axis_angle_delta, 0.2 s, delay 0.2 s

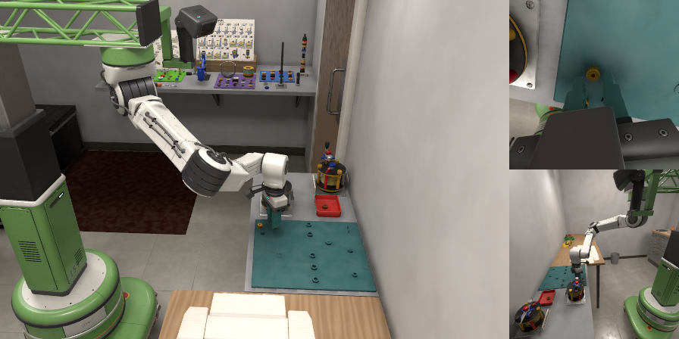R 750 27 39, 0 0 -100, 51 -86 0, 24. Base. Camera 784 -1064 897, -8 86 -51, 100 10 1

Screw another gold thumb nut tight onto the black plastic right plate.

position: 0.0 0.1 -1.7; rotation: -0.73 0.68 -0.01 0.4
base: 0.0 0.0 0.0
